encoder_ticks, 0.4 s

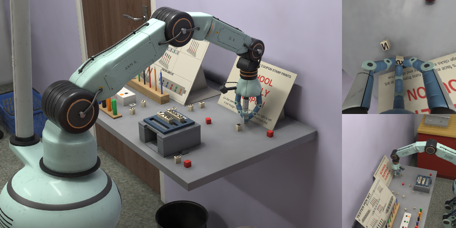R joints -3 54 59 0 60 -36, 643 33 34, 0 0 -100, 78 62 0, 9, tips 0 -16 145, 12 11 145, -5 2 141. Torso joints 290. Base. Camera -531 -1244 868, 50 75 -43, 82 -57 -4
2017,2666,2715,2046,2736,1643,9,0,-16,145,12,11,145,-5,2,141,290,0,0,2048

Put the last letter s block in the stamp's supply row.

2015,2484,2961,2065,2665,1807,0,0,-9,143,7,-1,141,-5,2,142,291,0,0,2048
